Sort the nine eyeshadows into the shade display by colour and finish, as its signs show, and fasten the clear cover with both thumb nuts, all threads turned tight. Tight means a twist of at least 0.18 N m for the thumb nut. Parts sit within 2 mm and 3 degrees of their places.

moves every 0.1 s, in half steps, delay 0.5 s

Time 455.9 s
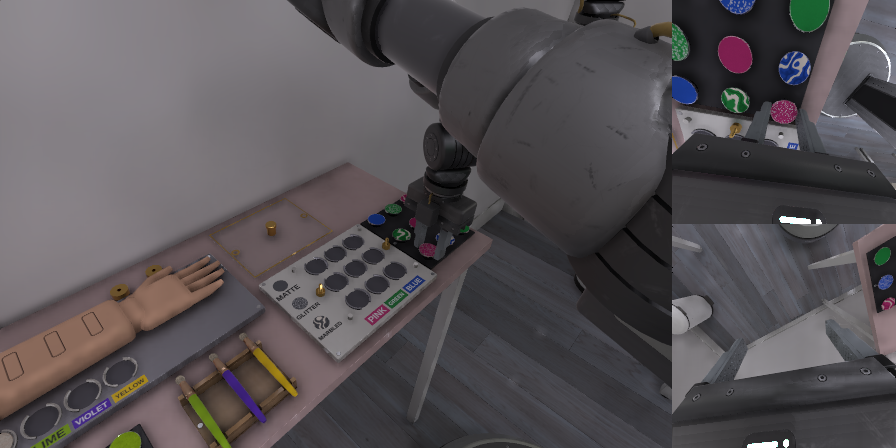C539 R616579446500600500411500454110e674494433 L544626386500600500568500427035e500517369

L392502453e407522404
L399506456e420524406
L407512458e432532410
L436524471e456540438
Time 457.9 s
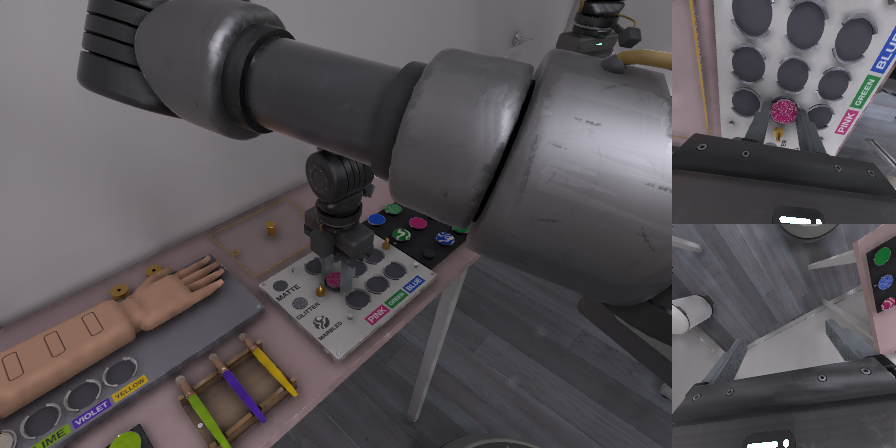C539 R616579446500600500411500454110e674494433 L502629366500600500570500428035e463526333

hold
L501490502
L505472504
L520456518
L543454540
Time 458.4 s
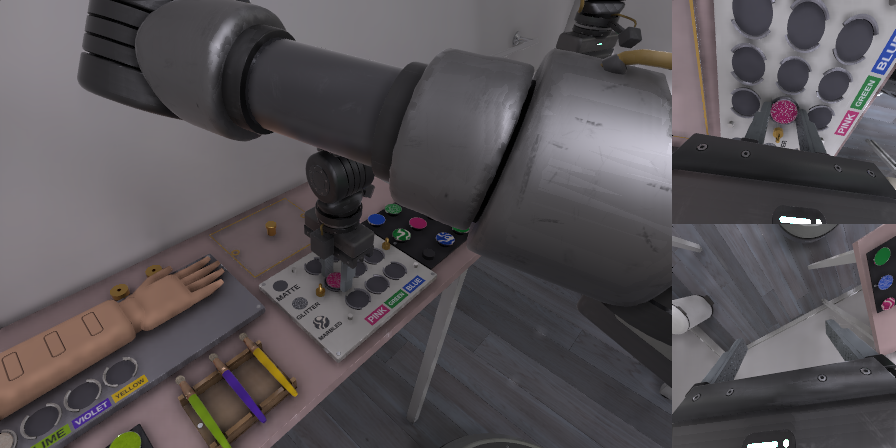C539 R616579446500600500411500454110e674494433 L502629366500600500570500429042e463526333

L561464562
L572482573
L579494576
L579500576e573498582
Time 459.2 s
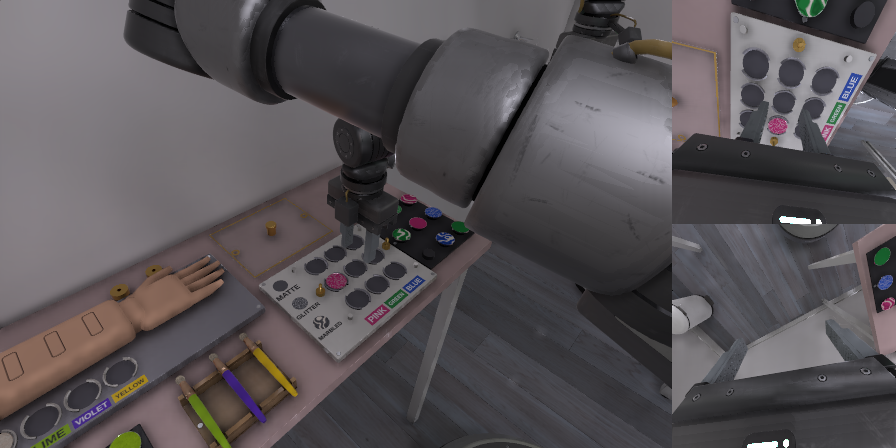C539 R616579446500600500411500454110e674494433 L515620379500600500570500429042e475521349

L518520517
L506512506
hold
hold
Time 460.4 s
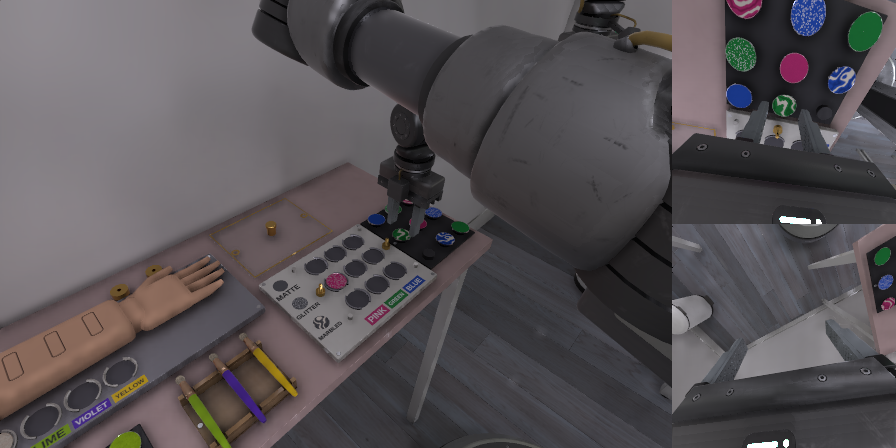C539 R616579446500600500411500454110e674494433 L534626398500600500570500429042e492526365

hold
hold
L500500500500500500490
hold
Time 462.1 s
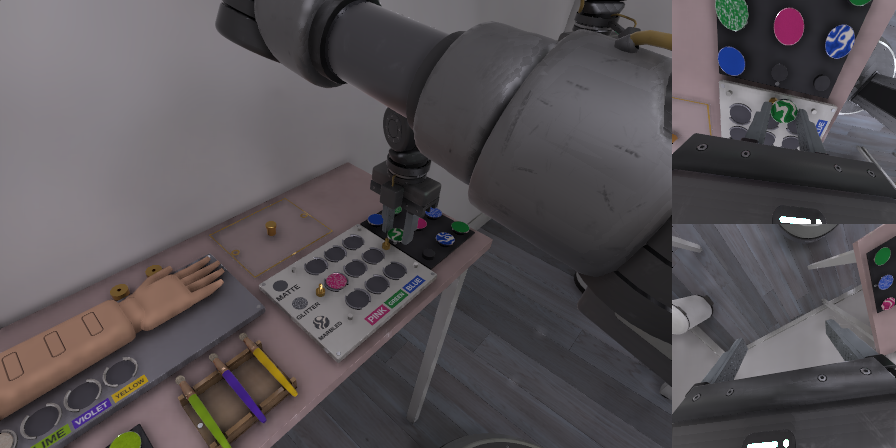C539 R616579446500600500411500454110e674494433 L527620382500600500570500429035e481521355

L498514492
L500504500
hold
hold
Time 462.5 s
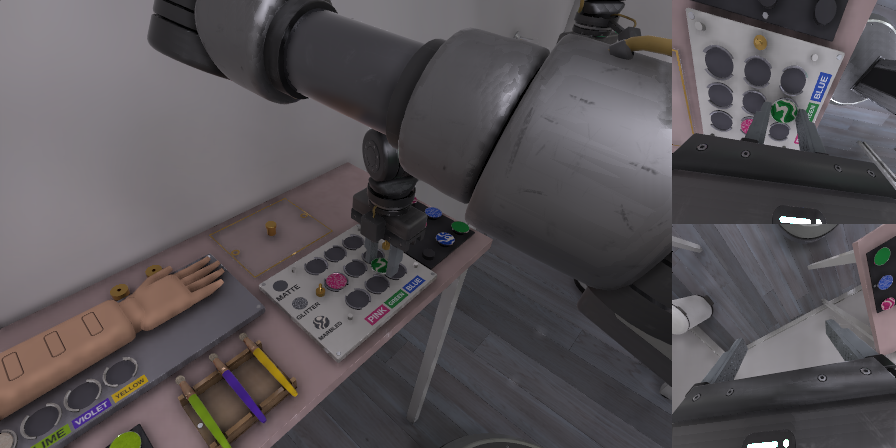C539 R616579446500600500411500454110e674494433 L520623366500600500570500429035e472523345

L499510498
L499518498
L499522498
L500516500
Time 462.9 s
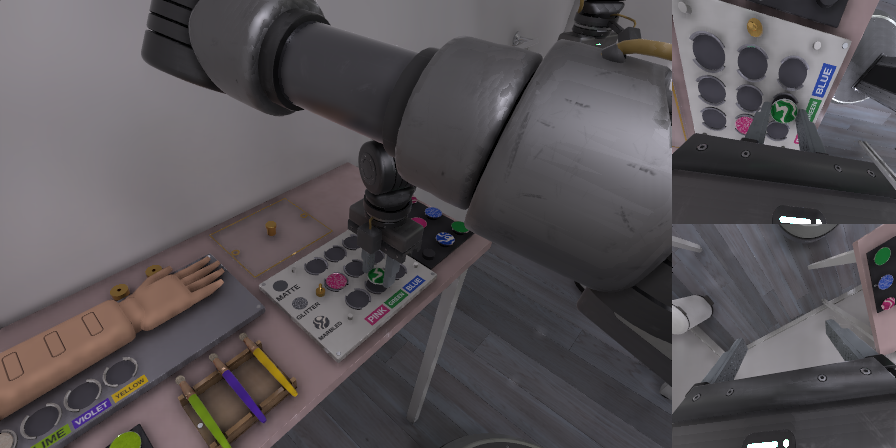C539 R616579446500600500411500454110e674494433 L519625365500600500570500429035e471525345

L500510500
hold
hold
L500500500500500500507
hold
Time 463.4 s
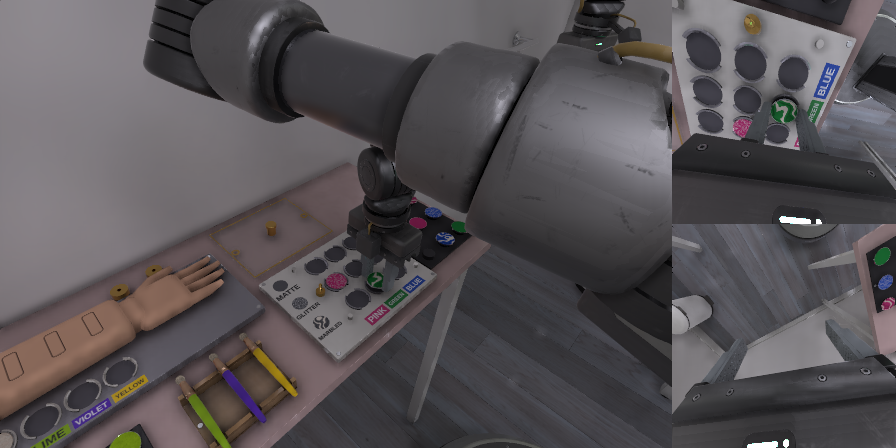C539 R616579446500600500411500454110e674494433 L519629365500600500570500429035e471528345

hold
hold
L501490502
L501474506
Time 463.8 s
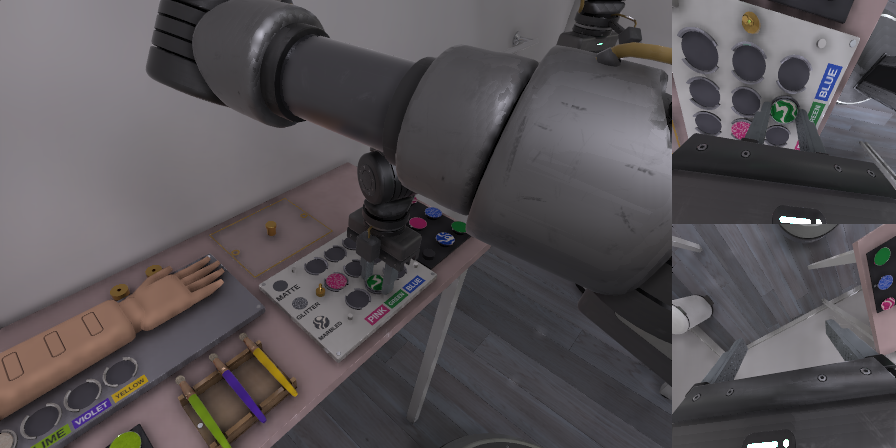C539 R616579446500600500411500454110e674494433 L519629365500600500570500429035e471528345

L502460527
L503456555
L506464583
L507482601e540480543
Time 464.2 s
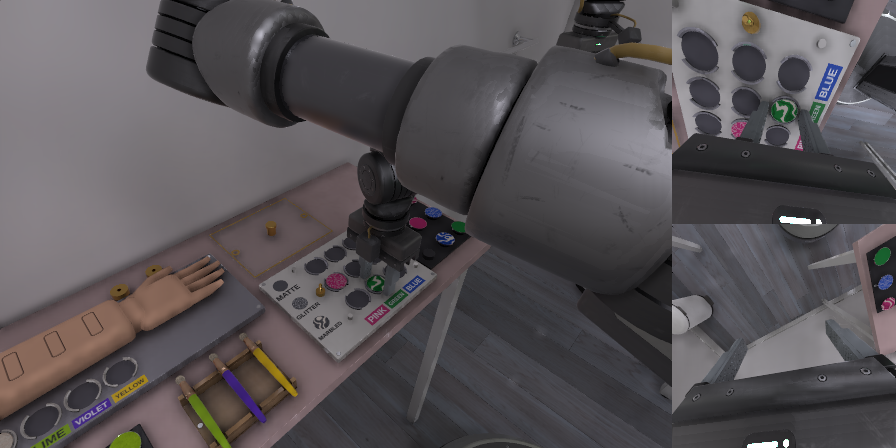C539 R616579446500600500411500454110e674494433 L519629365500600500570500429042e471528345

L508494610
L509498611
L508502605
L506508599
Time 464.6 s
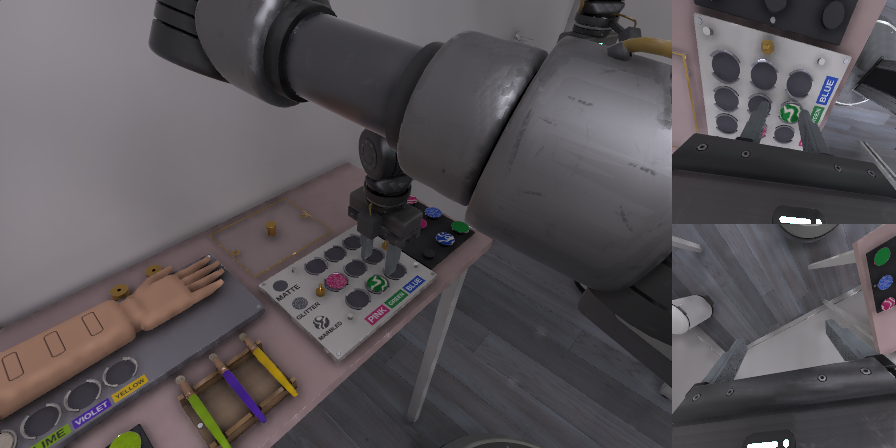C539 R616579446500600500411500454110e674494433 L520621375500600500570500429042e474522348

L504514580
L503522552
L501522525
hold
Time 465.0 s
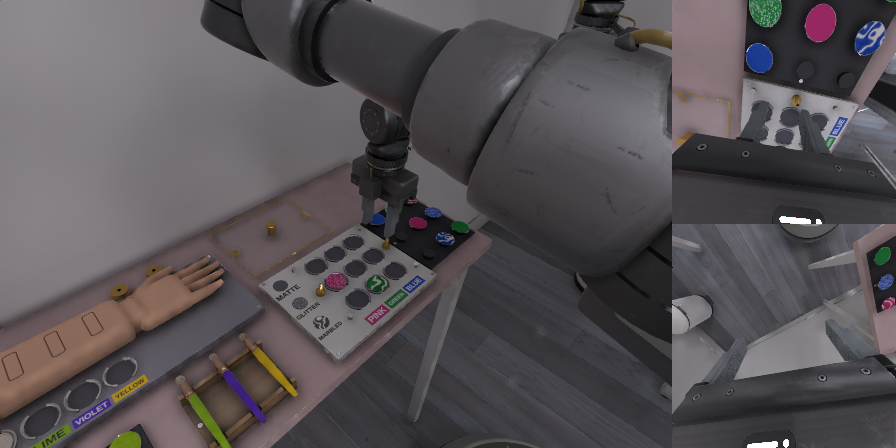C539 R616579446500600500411500454110e674494433 L521620397500600499570499429042e484521359

L499502503503500501500
hold
hold
L500510500
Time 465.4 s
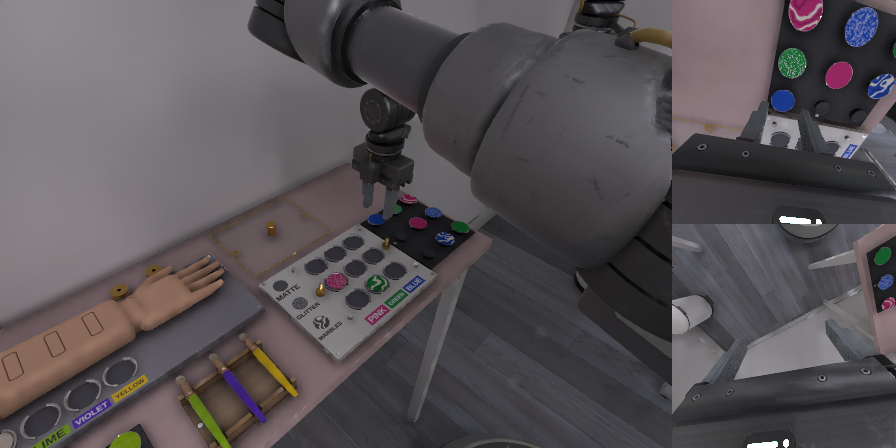C539 R616579446500600500411500454110e674494433 L522624409500600499570499429042e492525365

L500522500
L501526497
L500522500
L500512500
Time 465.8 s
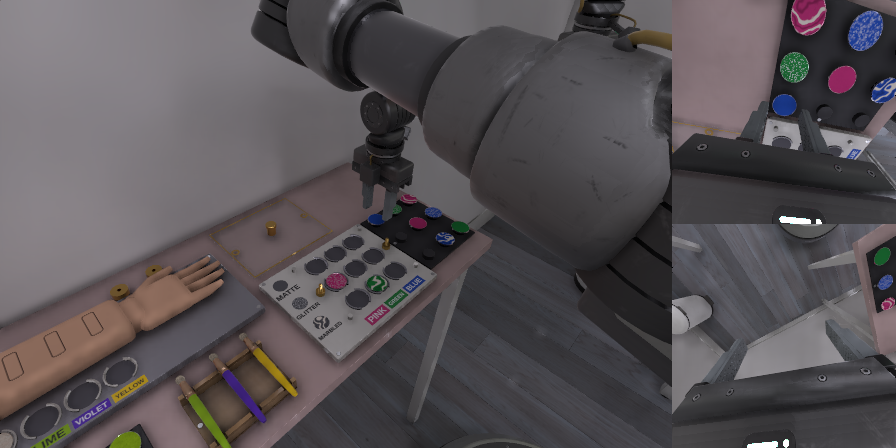C539 R616579446500600500411500454110e674494433 L522624409500600500570500429042e492525365

hold
hold
hold
L500500500500500500490
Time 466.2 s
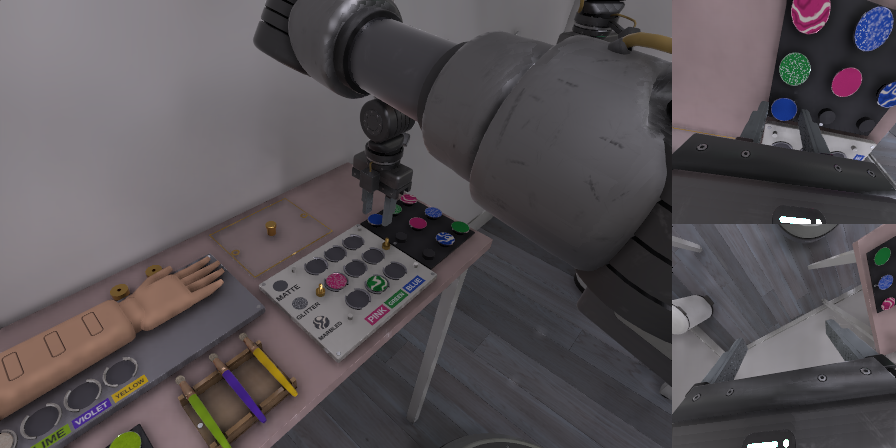C539 R616579446500600500411500454110e674494433 L522628409500600500570500429042e492528365

hold
hold
hold
L498490497
L497472495
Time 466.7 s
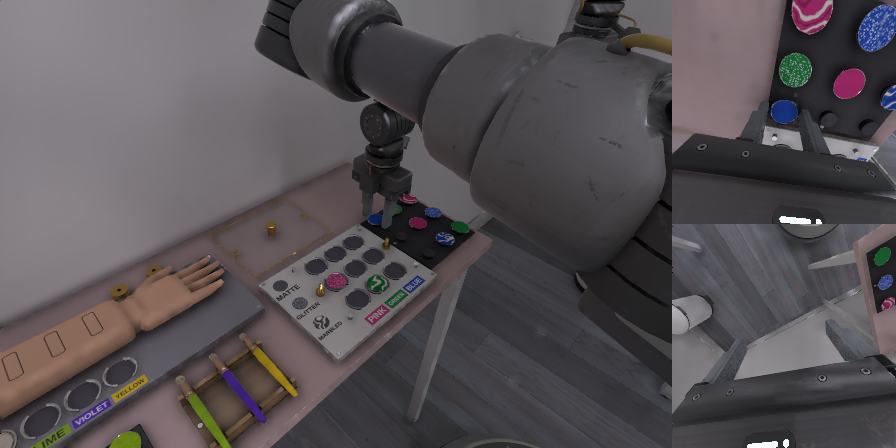C539 R616579446500600500411500454110e674494433 L522629409500600500570500429042e492529366

L485458479
L469456456
L453470435
L446492425e441482445
L453514437
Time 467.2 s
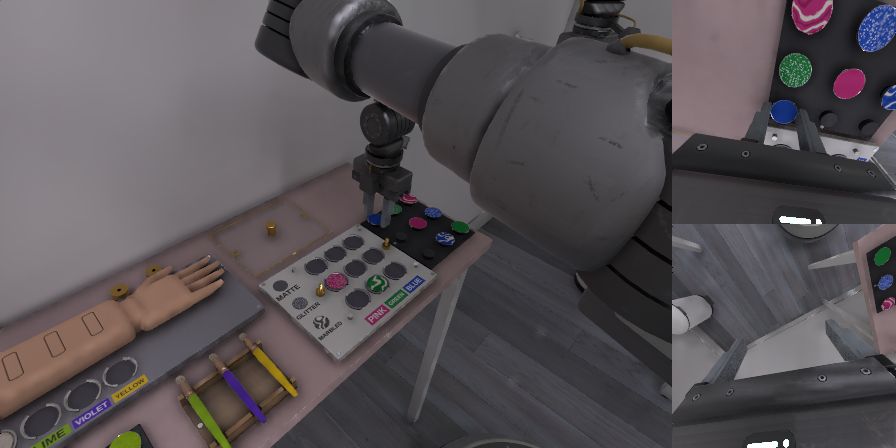C539 R616579446500600500411500454110e674494433 L522628409500600500570500429035e492527365

L472524461
L490524483
hold
hold
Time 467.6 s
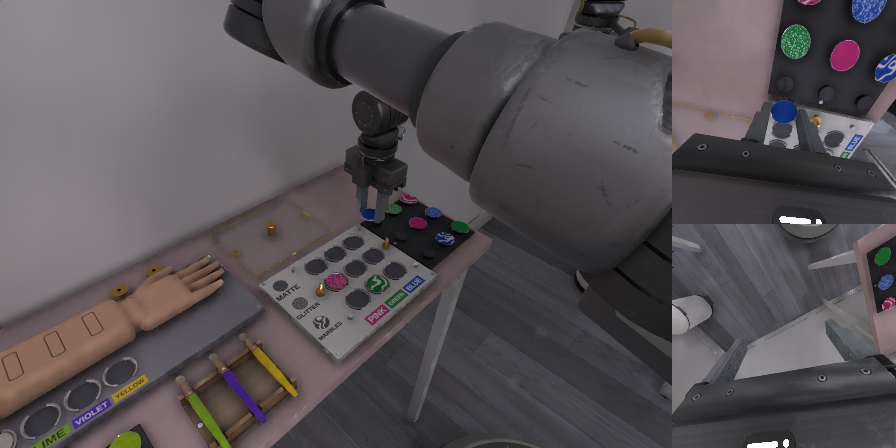C539 R616579446500600500411500454110e674494433 L515621400500600501570501429035e481522356

L500500500
hold
L499502498
L499510498
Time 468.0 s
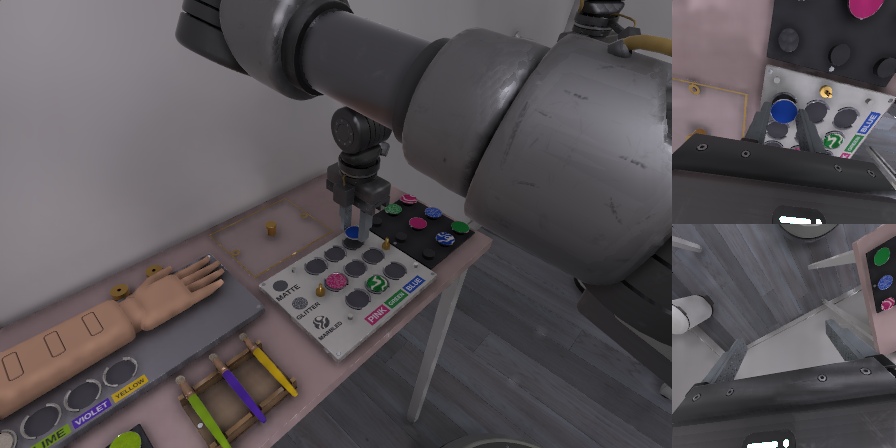C539 R616579446500600500411500454110e674494433 L510625392500600500570500429035e477524352

L499518498
L500520500
L500516500
L500510500
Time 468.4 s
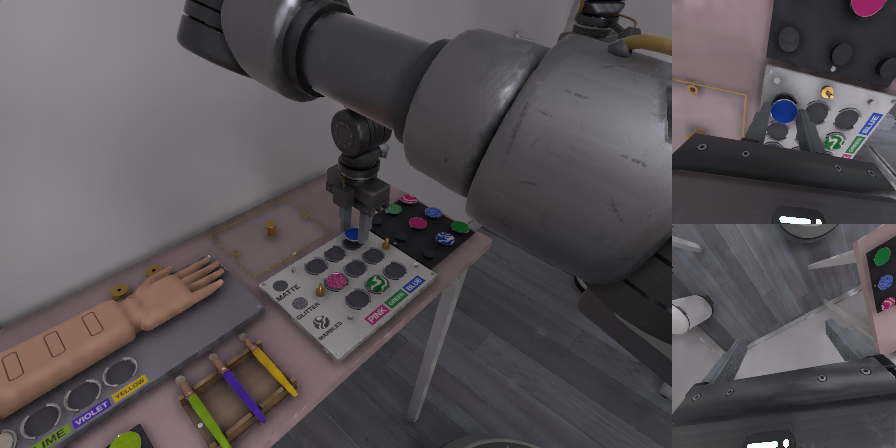C539 R616579446500600500411500454110e674494433 L510625393500600500570500429035e477524352

hold
hold
L500500500500500500510
L500500500500500500507
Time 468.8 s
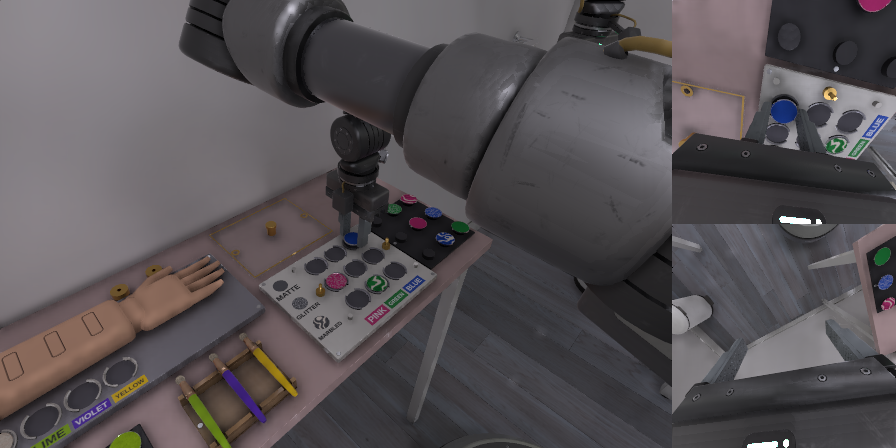C539 R616579446500600500411500454110e674494433 L510628392500600500570500429035e477526352

hold
hold
L504490500
L507472500
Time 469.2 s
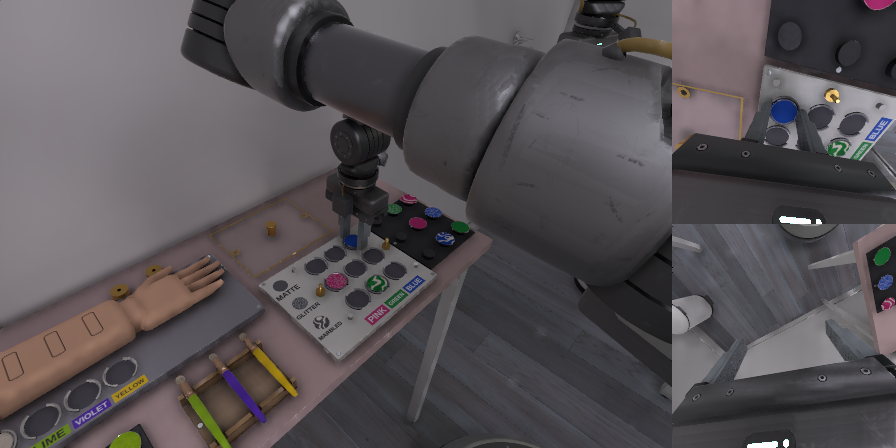C539 R616579446500600500411500454110e674494433 L510629392500600500570500429035e477526352

L527458502
L558456503
L586466504
L602482506
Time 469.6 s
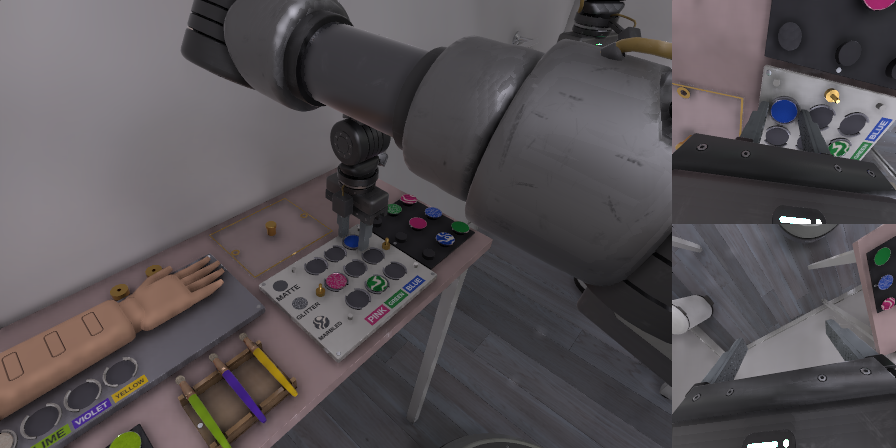C539 R616579446500600500411500454110e674494433 L510629392500600500570500429042e477526352

L610494508
L612500507
L606502506e580504555
L604506505
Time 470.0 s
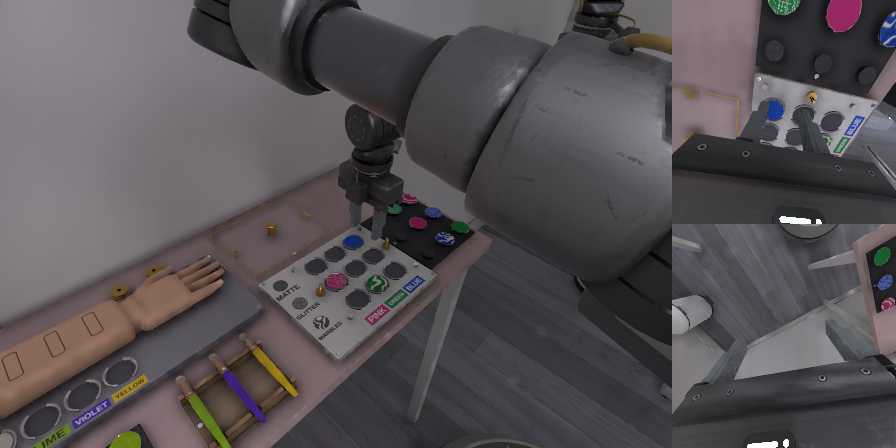C539 R616579446500600500411500454110e674494433 L520621393500600501570501429042e481521356

L585514505
L553522503
L527520502
hold
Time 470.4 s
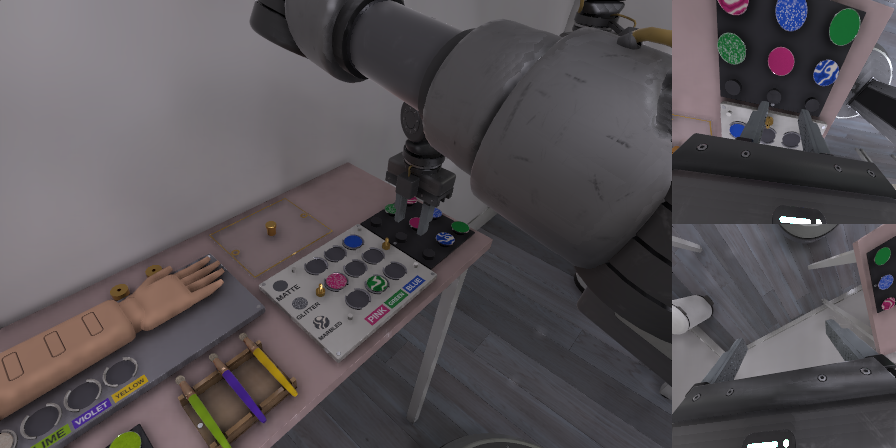C539 R616579446500600500411500454110e674494433 L542620394500600500570501429042e496522367

hold
hold
L500500500
L500502500
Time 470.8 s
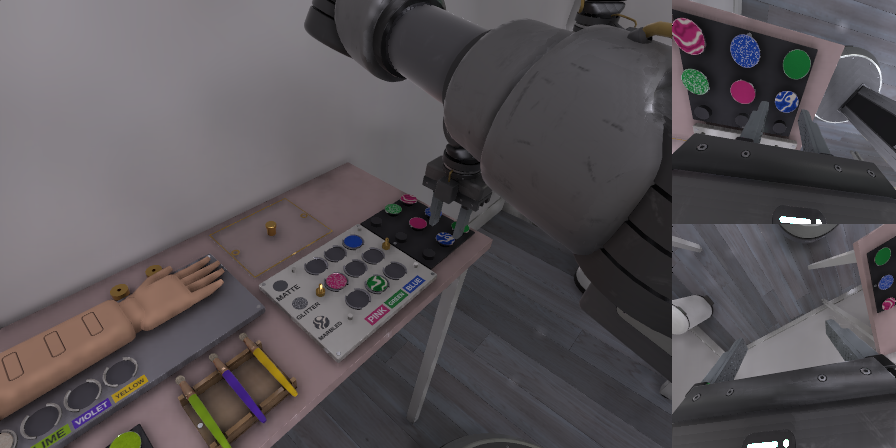C539 R616579446500600500411500454110e674494433 L555624395500600500570500429042e506526373

L500512500
L500522500
L500526500
L500520500
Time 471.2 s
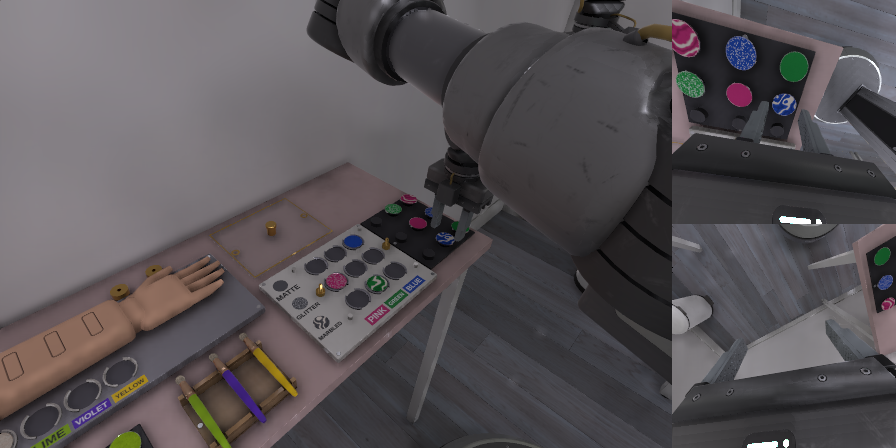C539 R616579446500600500411500454110e674494433 L555624395500600500570500429042e506526373

L500512500
hold
hold
hold
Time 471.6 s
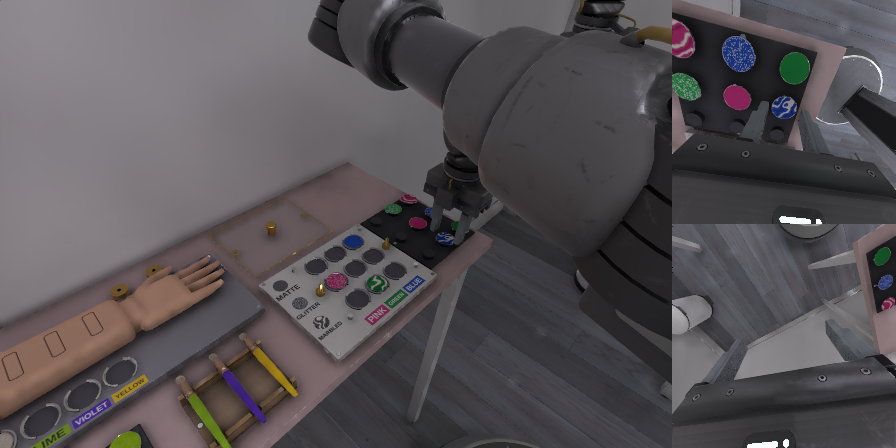C539 R616579446500600500411500454110e674494433 L555628395500600500570500429042e506529374

L499500498500500500490
hold
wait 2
L499490498
L495470496
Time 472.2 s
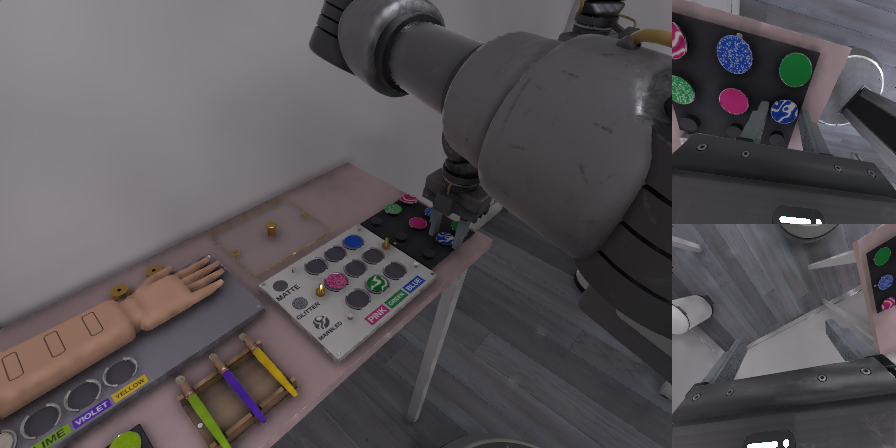C539 R616579446500600500411500454110e674494433 L555629395500600500570500429042e506530374

L478456483
L454454462
L431468444
L416484434
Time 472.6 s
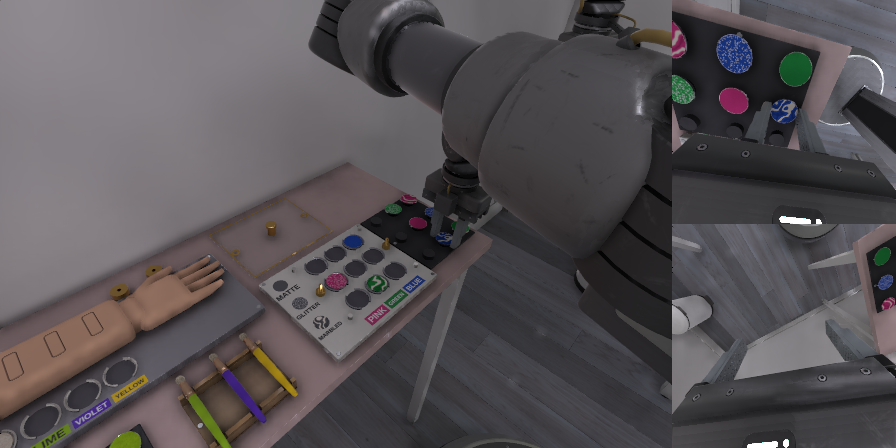C539 R616579446500600500411500454110e674494433 L555629395500600500570500429035e506530374

L412500432e416492439
L417510433497500499500e422498437
L436518448
L459524467
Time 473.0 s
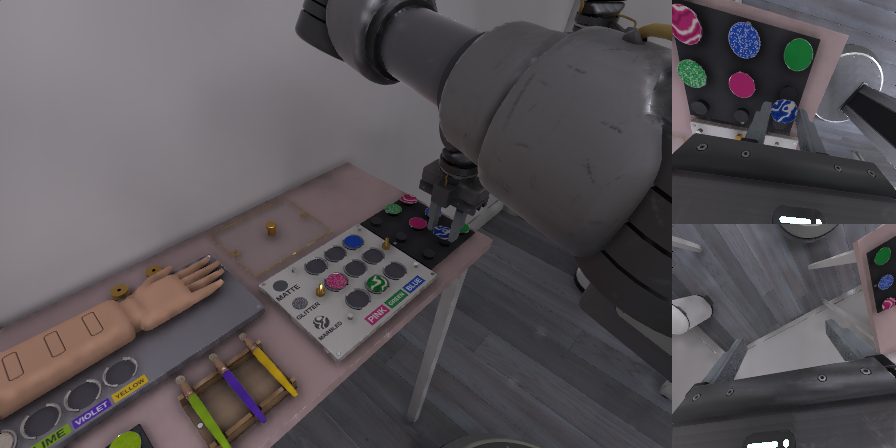C539 R616579446500600500411500454110e674494433 L549621390500600501570501429035e497523368

L481524484
L494514494
hold
hold
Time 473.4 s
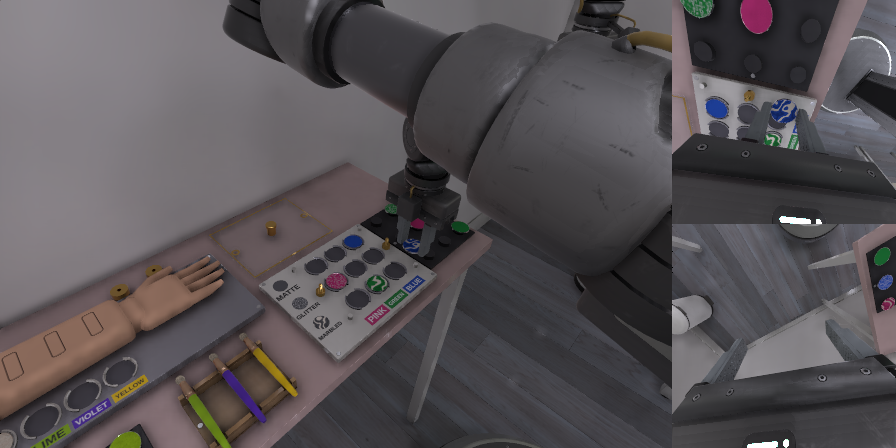C539 R616579446500600500411500454110e674494433 L532622377500600500570500429035e481523356

hold
L500510500
L498518501
L499522498
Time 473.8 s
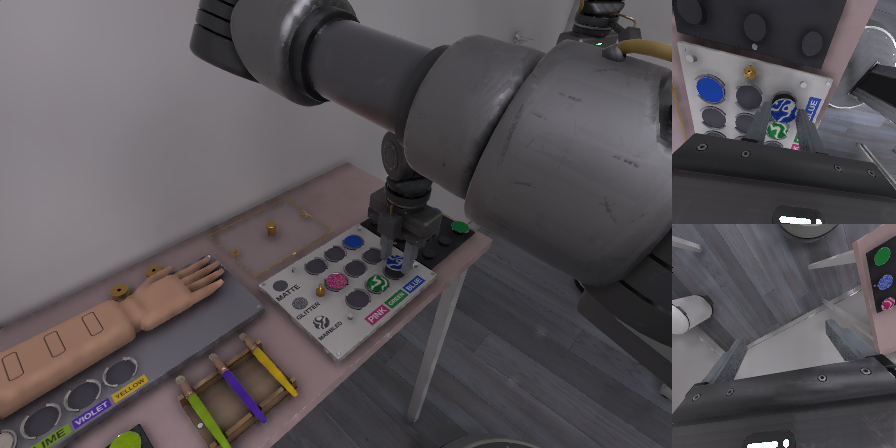C539 R616579446500600500411500454110e674494433 L528625374500600500570499429035e479525354

L499516498
L499510498
L500504500
hold
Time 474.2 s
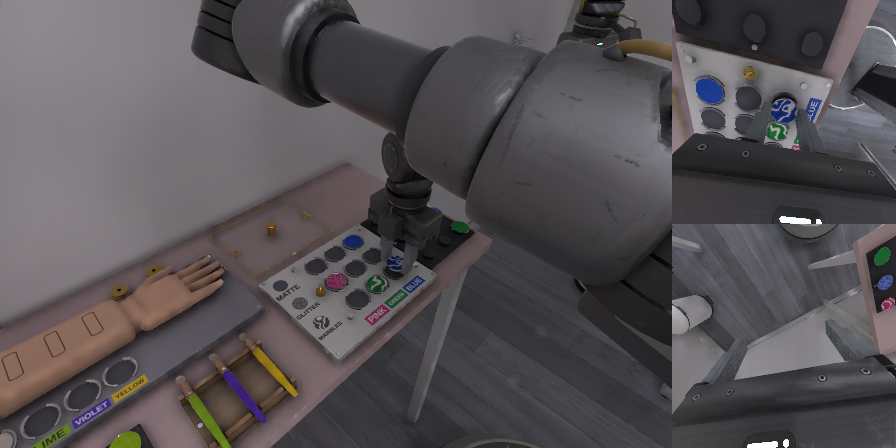C539 R616579446500600500411500454110e674494433 L528627374500600500570500428035e479527354

hold
L500500500500500500510
L500500500500500500507
hold
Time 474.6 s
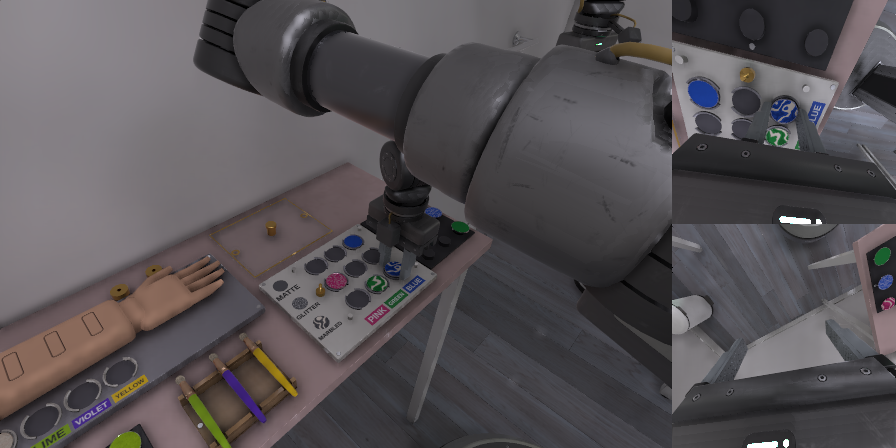C539 R616579446500600500411500454110e674494433 L527629374500600500570500429035e479529354

hold
L501490502
L504470507
L514456527
L528456558
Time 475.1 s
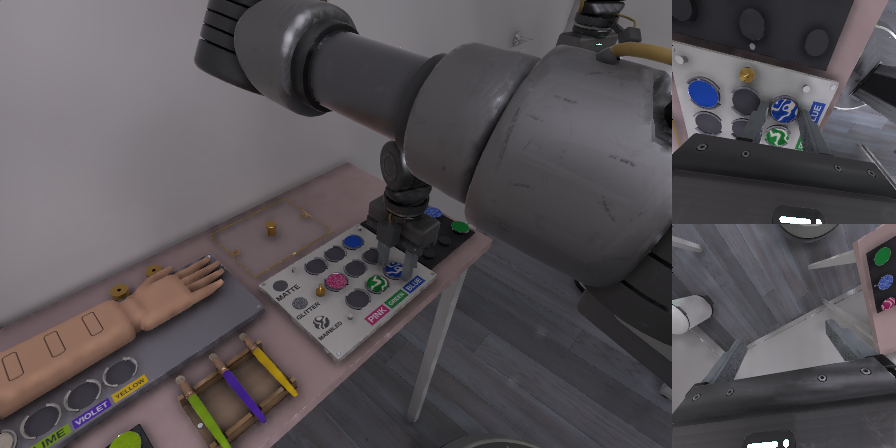C539 R616579446500600500411500454110e674494433 L527629374500600500570500429042e479529354

L540468586
L547484600e568486555
L549498604e576496557
L547506600
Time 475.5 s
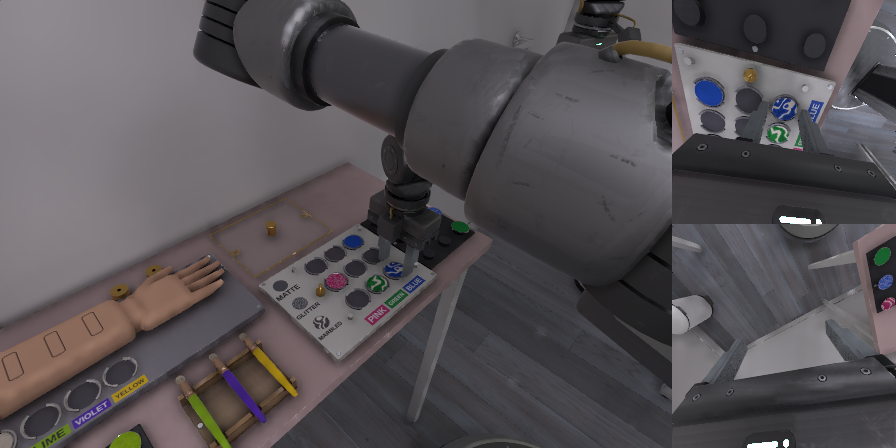C539 R616579446500600500411500454110e674494433 L528624376500600500570500429042e480525355

L538514582
L525520553
L511522526
L503512510
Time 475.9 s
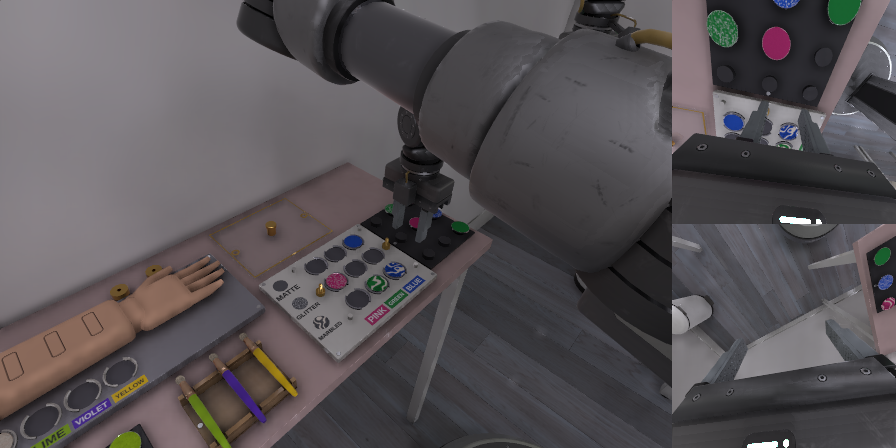C539 R616579446500600500411500454110e674494433 L537620395500600499570499429042e493522365

hold
hold
hold
L500512500
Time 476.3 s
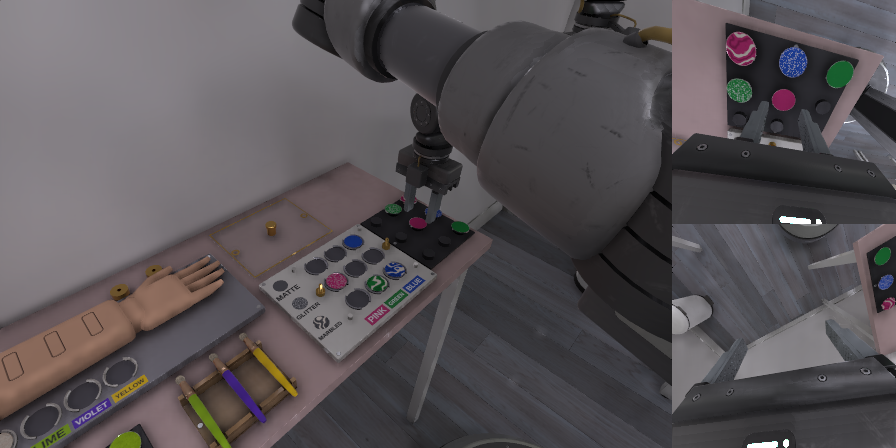C539 R616579446500600500411500454110e674494433 L543624407500600499570499429042e503525372

L499524498
L501528497
L500520500
L502512499
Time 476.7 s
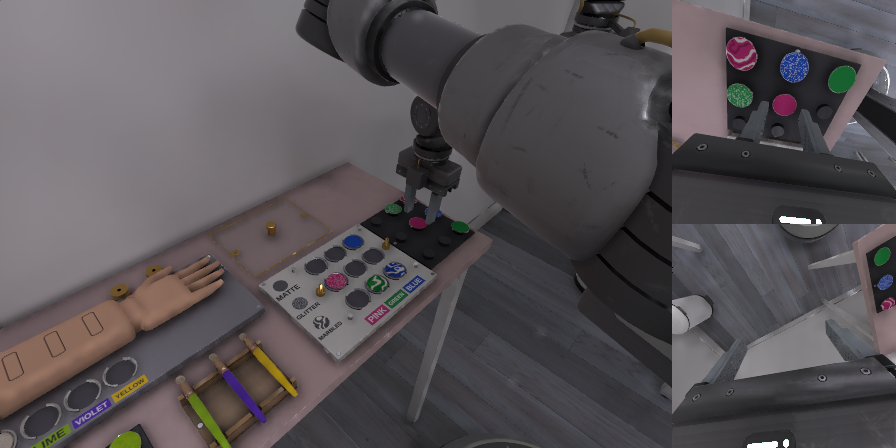C539 R616579446500600500411500454110e674494433 L543624407500600500570500429042e503526372

hold
hold
hold
L498500501502500499490
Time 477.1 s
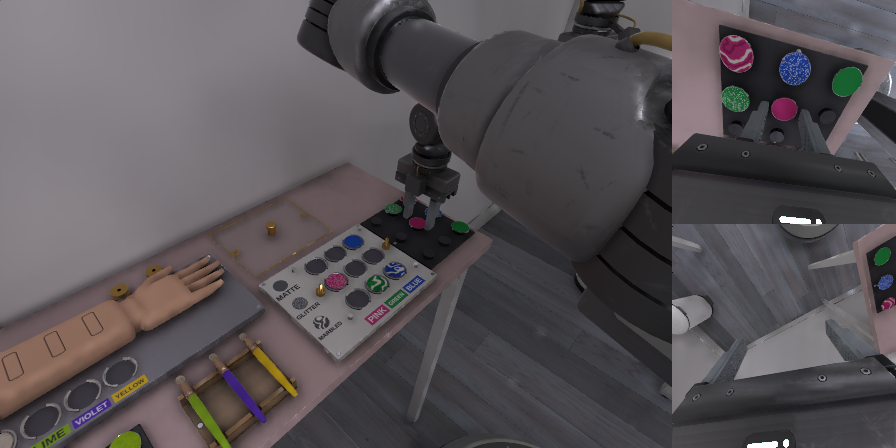C539 R616579446500600500411500454110e674494433 L543629407500600500570500429042e504529372

hold
hold
hold
L500496500
L496480498
